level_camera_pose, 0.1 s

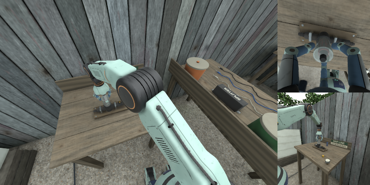R -234 557 423, -1 100 -1, 100 1 1, 53, tips 0 -36 147, 28 16 146, -30 18 146. Base. Camera 699, 0 76 66, 100 0 0
R442639356499600499600501501053t500500500i500500500m500500500 B500500500

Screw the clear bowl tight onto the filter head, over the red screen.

R442639356499600500589501546063t500496500i506504500m497501500
